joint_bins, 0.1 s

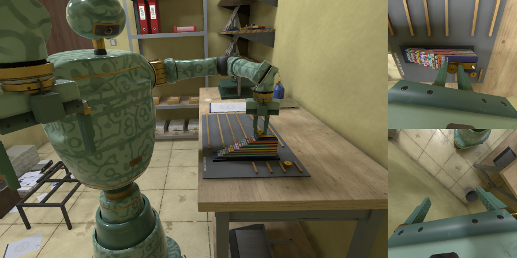R joints 135 67 -101 113 164 -136 99, 386 -334 283, 0 0 -100, 0 100 0, 110. L joints 100 51 -92 93 127 -110 8, 515 296 115, -1 1 -100, 94 35 0, 24. Torso joints 334. Base. Camera 753 -461 463, -53 75 -40, 82 56 -5

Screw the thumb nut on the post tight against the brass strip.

128 128 128 128 128 128 128 255 123 127 135 127 129 122 88 30 128 128 128 128
